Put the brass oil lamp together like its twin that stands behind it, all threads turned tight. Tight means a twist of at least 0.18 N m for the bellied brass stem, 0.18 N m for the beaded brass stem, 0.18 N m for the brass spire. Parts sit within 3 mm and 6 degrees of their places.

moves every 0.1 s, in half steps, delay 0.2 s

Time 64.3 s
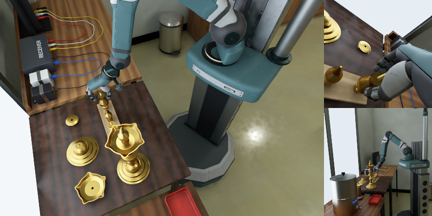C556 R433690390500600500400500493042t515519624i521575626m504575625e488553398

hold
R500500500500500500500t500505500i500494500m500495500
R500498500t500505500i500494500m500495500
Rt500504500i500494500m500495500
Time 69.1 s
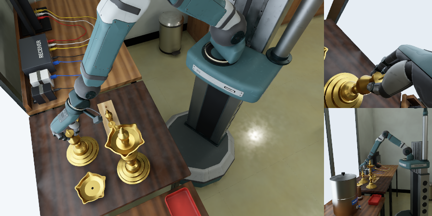C556 R417675336493600503412495453014t515530624i521558626m504558625e493554374

hold
R501500502
hold
hold
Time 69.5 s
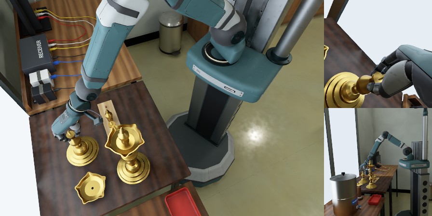C556 R417677336493600502412495453014t515530624i521558626m504558625e492556374

R500500500t501508498i499493498m500498499
Rt500499500i500499500m500499500
Rt500498500i500502500m500502500
Rt500496500i500504500m500504500
Rt500491499i500513499m500509499
R501500502t500489500i500516499m500515500
Rt500494500i500511499
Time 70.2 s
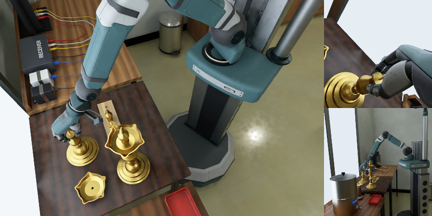C556 R417677336493600502412495453021t515526624i521562626m503561625e492556374

Rt501499500i500504500
Rm501502500
hold
R501500497514482501500
